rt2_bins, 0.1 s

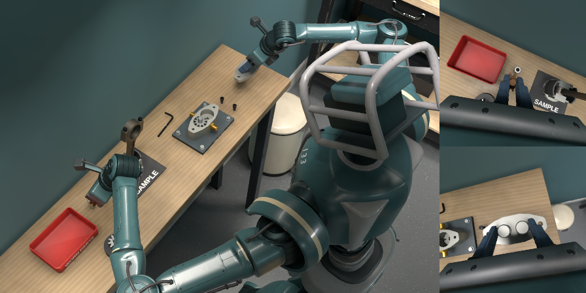R 542 -281 112, 49 6 -87, 11 -99 0, 61. L 516 367 133, 48 16 -86, 31 -95 0, 13. Base. Camera -155 707 1320, 37 -46 -81, -74 -67 4

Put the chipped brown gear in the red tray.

0 128 128 128 128 128 128 136 130 144 125 128 128 134 254 128 128 128
